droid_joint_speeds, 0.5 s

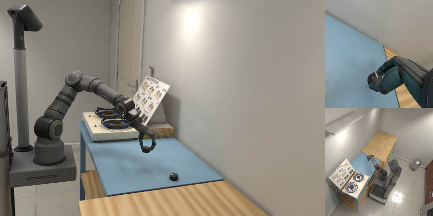R joints -47 37 -87 111 55 37 -25, 481 -197 97, 0 0 -100, 78 -62 0, 29, tips 12 19 104, 14 60 105, 2 60 105. Torso joints 488. Base. Camera 44 -1400 605, 37 90 -24, 93 -37 7

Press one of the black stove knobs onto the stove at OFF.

[-0.72, 0.51, -0.32, -0.09, -0.16, 0.40, 0.94, 0.82, 0.000, 0.000, 0.000, 0.000, 0.000, 0.000, 0.000, 0.000, 0.000, 0.000, 0.000, 0.000, 0.000]
